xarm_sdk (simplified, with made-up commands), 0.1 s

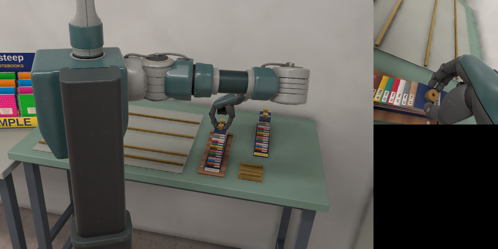R 332 -467 84, 1 0 -100, 66 75 1, 25, tips 15 27 124, 24 67 126, 6 67 125, -10 40 64, -21 39 59. Base. Camera -854 7 768, 84 -24 -48, -25 -97 4
arm.set_servo_cartesian([332.2, -467.0, 84.3, 179.6, 0.3, 138.7])
arm.set_gripper_position(221)
arm.move_thumb(15.1, 26.8, 124.2)
arm.move_index(23.8, 66.8, 125.6)
arm.move_middle(6.5, 66.7, 125.0)
arm.move_ring(-10.3, 40.1, 63.7)
arm.move_little(-21.5, 38.9, 58.8)
base.move(0.0, 0.0, 0.0)

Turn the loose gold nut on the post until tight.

arm.set_servo_cartesian([333.7, -467.2, 86.5, 179.5, 0.2, 165.2])
arm.set_gripper_position(222)
arm.move_thumb(15.1, 27.0, 124.3)
arm.move_index(23.8, 66.9, 125.6)
arm.move_ring(-10.3, 40.1, 65.1)
arm.move_little(-20.8, 38.8, 58.5)
base.move(0.1, -0.1, 0.0)
